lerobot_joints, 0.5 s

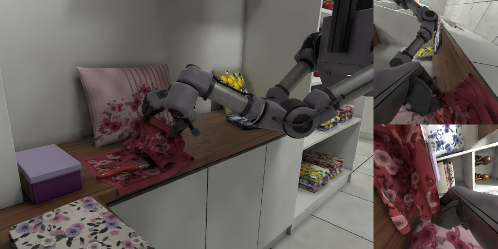R joints 39 -14 75 -9 -54 -50, 748 -172 109, 54 -38 -75, 72 67 18, 0, tips 13 43 124, 21 56 125, 5 46 63, -12 43 56, -28 40 51. L joints 51 -6 64 60 -104 -116, 639 17 111, 39 -54 -74, 67 72 -18, 1, tips 14 -27 123, 20 -40 122, 5 -45 63, -12 -43 55, -28 -40 51. Torso joints 342. Base. Camera 701 865 376, -10 -96 -27, -99 11 1
{"right_j1.pos": 39.5, "right_j2.pos": -13.7, "right_j3.pos": 75.0, "right_j4.pos": -8.7, "right_j5.pos": -54.1, "right_j6.pos": -50.2, "right_grip.pos": 0, "right_thumb_x.pos": 12.5, "right_thumb_y.pos": 43.4, "right_thumb_z.pos": 124.2, "right_index_x.pos": 21.2, "right_index_y.pos": 55.9, "right_index_z.pos": 125.4, "right_middle_x.pos": 5.0, "right_middle_y.pos": 45.5, "right_middle_z.pos": 63.1, "right_ring_x.pos": -11.8, "right_ring_y.pos": 43.2, "right_ring_z.pos": 55.9, "right_little_x.pos": -27.8, "right_little_y.pos": 40.2, "right_little_z.pos": 51.2, "left_j1.pos": 51.1, "left_j2.pos": -6.4, "left_j3.pos": 64.0, "left_j4.pos": 59.8, "left_j5.pos": -104.2, "left_j6.pos": -116.2, "left_grip.pos": 1, "left_thumb_x.pos": 13.8, "left_thumb_y.pos": -26.5, "left_thumb_z.pos": 123.5, "left_index_x.pos": 19.8, "left_index_y.pos": -40.3, "left_index_z.pos": 121.8, "left_middle_x.pos": 5.0, "left_middle_y.pos": -44.7, "left_middle_z.pos": 62.9, "left_ring_x.pos": -11.8, "left_ring_y.pos": -42.9, "left_ring_z.pos": 55.4, "left_little_x.pos": -27.8, "left_little_y.pos": -40.4, "left_little_z.pos": 50.7, "t1.pos": 342.4, "forward.pos": 0.0, "left.pos": 0.0, "turn_left.pos": 0.0}

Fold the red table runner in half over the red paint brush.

{"right_j1.pos": 39.6, "right_j2.pos": -13.5, "right_j3.pos": 75.1, "right_j4.pos": -7.8, "right_j5.pos": -54.3, "right_j6.pos": -50.8, "right_grip.pos": 0, "right_thumb_x.pos": 15.9, "right_thumb_y.pos": 53.3, "right_thumb_z.pos": 120.1, "right_index_x.pos": 20.3, "right_index_y.pos": 45.6, "right_index_z.pos": 121.5, "right_middle_x.pos": 5.0, "right_middle_y.pos": 45.4, "right_middle_z.pos": 63.0, "right_ring_x.pos": -11.7, "right_ring_y.pos": 43.3, "right_ring_z.pos": 55.8, "right_little_x.pos": -27.5, "right_little_y.pos": 40.3, "right_little_z.pos": 51.2, "left_j1.pos": 51.2, "left_j2.pos": -6.2, "left_j3.pos": 63.8, "left_j4.pos": 59.9, "left_j5.pos": -104.1, "left_j6.pos": -116.3, "left_grip.pos": 0, "left_thumb_x.pos": 16.3, "left_thumb_y.pos": -38.9, "left_thumb_z.pos": 120.4, "left_index_x.pos": 18.9, "left_index_y.pos": -28.9, "left_index_z.pos": 115.4, "left_middle_x.pos": 5.0, "left_middle_y.pos": -44.2, "left_middle_z.pos": 63.2, "left_ring_x.pos": -11.6, "left_ring_y.pos": -42.7, "left_ring_z.pos": 55.5, "left_little_x.pos": -27.4, "left_little_y.pos": -39.7, "left_little_z.pos": 51.2, "t1.pos": 342.4, "forward.pos": -113.4, "left.pos": -95.5, "turn_left.pos": 0.0}
